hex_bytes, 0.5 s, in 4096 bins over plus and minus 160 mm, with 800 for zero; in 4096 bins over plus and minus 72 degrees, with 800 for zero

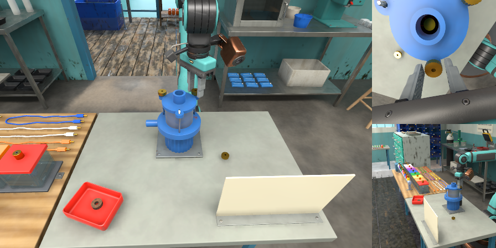R 39 361 572, 0 100 -1, -64 0 77, 35. Camera 582, 1 66 75, 100 -2 0

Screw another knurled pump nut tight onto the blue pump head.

7FF8008057F67FEB8EDCD
